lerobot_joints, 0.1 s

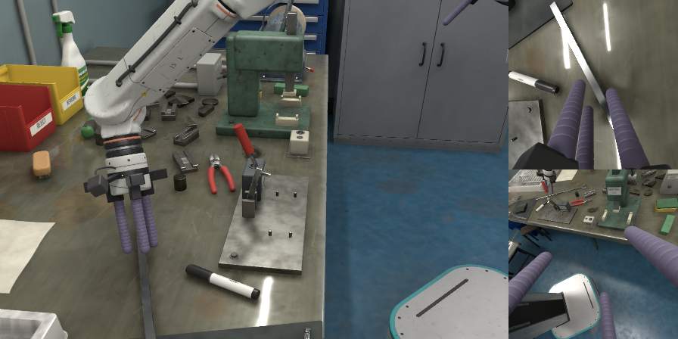R joints 128 76 52 144 103 38 -62, 414 -68 1051, 18 77 -61, 91 10 39, 116. L joints 114 65 -3 57 106 74 89, 320 835 761, -45 13 -88, 61 76 -20, 36. Torso joints 735. Camera -332 1085 1283, 70 -53 -49, -60 -80 0
{"right_j1.pos": 127.7, "right_j2.pos": 75.8, "right_j3.pos": 52.5, "right_j4.pos": 143.9, "right_j5.pos": 102.9, "right_j6.pos": 37.6, "right_j7.pos": -62.5, "right_grip.pos": 100, "left_j1.pos": 113.6, "left_j2.pos": 64.9, "left_j3.pos": -3.3, "left_j4.pos": 56.9, "left_j5.pos": 106.2, "left_j6.pos": 74.4, "left_j7.pos": 88.8, "left_grip.pos": 31, "t1.pos": 735.5}

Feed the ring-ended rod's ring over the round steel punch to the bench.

{"right_j1.pos": 127.7, "right_j2.pos": 75.8, "right_j3.pos": 52.5, "right_j4.pos": 143.9, "right_j5.pos": 103.0, "right_j6.pos": 37.5, "right_j7.pos": -62.6, "right_grip.pos": 100, "left_j1.pos": 104.5, "left_j2.pos": 59.2, "left_j3.pos": 1.5, "left_j4.pos": 52.6, "left_j5.pos": 105.9, "left_j6.pos": 78.9, "left_j7.pos": 86.1, "left_grip.pos": 29, "t1.pos": 735.3}
